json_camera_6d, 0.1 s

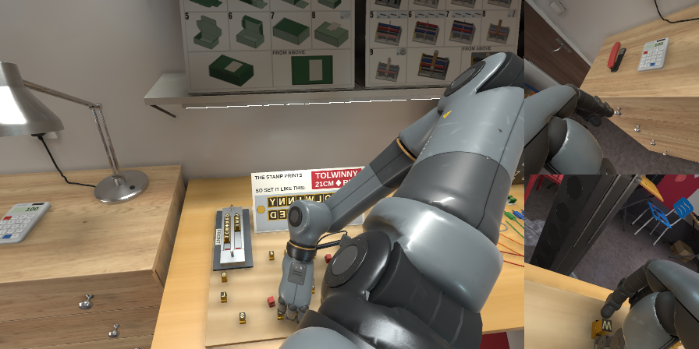R 82 310 554, 0 79 61, -30 58 -75, 9, tips 16 28 123, 25 64 125, 6 43 74, -13 40 67. L -534 198 252, 0 79 61, 78 38 -50, 96, tips 17 13 122, 29 -106 123, 6 -107 125, -18 -107 121. Base. Head -51 38. Camera 1493, 0 -79 -61
{"right": {"position": [0.082, 0.310, 0.554], "rotation": [0.953, 0.187, -0.240, -0.304, 0.583, -0.754], "gripper": 0.009, "thumb": [0.016, 0.028, 0.123], "index": [0.025, 0.064, 0.125], "middle": [0.006, 0.043, 0.074], "ring": [-0.013, 0.040, 0.067]}, "left": {"position": [-0.534, 0.198, 0.252], "rotation": [0.632, -0.472, 0.615, 0.775, 0.385, -0.501], "gripper": 0.096, "thumb": [0.017, 0.013, 0.122], "index": [0.029, -0.106, 0.123], "middle": [0.006, -0.107, 0.125], "ring": [-0.018, -0.107, 0.121]}, "base": [0.000, 0.000, 0.000], "head": [-0.888, 0.656]}

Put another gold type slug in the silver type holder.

{"right": {"position": [0.082, 0.310, 0.554], "rotation": [0.953, 0.186, -0.240, -0.304, 0.583, -0.754], "gripper": 0.003, "thumb": [0.016, 0.033, 0.123], "index": [0.024, 0.059, 0.125], "middle": [0.006, 0.043, 0.075], "ring": [-0.013, 0.040, 0.067]}, "left": {"position": [-0.534, 0.198, 0.252], "rotation": [0.632, -0.472, 0.615, 0.775, 0.384, -0.501], "gripper": 0.096, "thumb": [0.017, 0.013, 0.122], "index": [0.029, -0.106, 0.123], "middle": [0.006, -0.107, 0.125], "ring": [-0.018, -0.107, 0.121]}, "base": [0.000, 0.000, 0.000], "head": [-0.886, 0.656]}
